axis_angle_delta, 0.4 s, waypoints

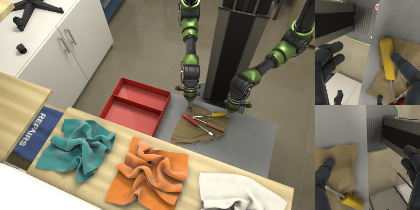R 294 -114 38, -32 9 -94, -95 -7 32, 117, tips 0 -67 146, 12 67 147, -12 67 147. L 294 74 56, -34 -10 -94, 94 7 -34, 81, tips 0 49 146, 12 -49 147, -12 -48 147. Base. Camera 951 33 1183, -42 -24 -88, -38 92 -8

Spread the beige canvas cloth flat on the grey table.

right position: -0.2 0.0 -0.3; rotation: 0.03 0.98 0.22 1.2; gripper: 11.7; thumb: 0.0 0.0 -0.1; index: 0.0 0.0 0.0; middle: 0.0 0.0 0.0
left position: 2.0 0.1 2.4; rotation: -0.07 -0.82 -0.57 2.5; gripper: 4.7; thumb: 0.0 -1.8 0.0; index: 0.0 1.8 0.0; middle: 0.0 1.9 0.0
base: 0.0 0.0 0.0
